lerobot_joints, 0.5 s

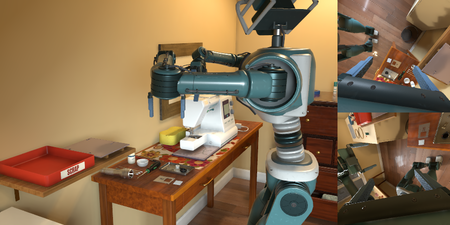R joints 91 74 -79 123 -53 66 -135, 360 -164 1158, -1 71 -71, 0 -71 -71, 110. L joints 92 27 -81 104 94 -99 170, 418 65 1101, 0 0 -100, 100 3 0, 110. Torso joints 471. Base. Camera 65 1287 1382, 27 -94 -21, -96 -27 -2
{"right_j1.pos": 91.2, "right_j2.pos": 74.1, "right_j3.pos": -79.1, "right_j4.pos": 122.8, "right_j5.pos": -52.6, "right_j6.pos": 66.3, "right_j7.pos": -134.6, "right_grip.pos": 100, "left_j1.pos": 92.1, "left_j2.pos": 26.7, "left_j3.pos": -80.9, "left_j4.pos": 104.0, "left_j5.pos": 94.3, "left_j6.pos": -99.1, "left_j7.pos": 169.8, "left_grip.pos": 100, "t1.pos": 471.3, "forward.pos": 0.0, "left.pos": 0.0, "turn_left.pos": 0.0}

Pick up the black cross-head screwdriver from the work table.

{"right_j1.pos": 91.2, "right_j2.pos": 74.1, "right_j3.pos": -79.1, "right_j4.pos": 122.9, "right_j5.pos": -52.7, "right_j6.pos": 66.3, "right_j7.pos": -134.5, "right_grip.pos": 100, "left_j1.pos": 92.1, "left_j2.pos": 26.9, "left_j3.pos": -80.9, "left_j4.pos": 104.2, "left_j5.pos": 94.3, "left_j6.pos": -99.1, "left_j7.pos": 169.8, "left_grip.pos": 100, "t1.pos": 471.3, "forward.pos": -20.3, "left.pos": -63.8, "turn_left.pos": -9.3}
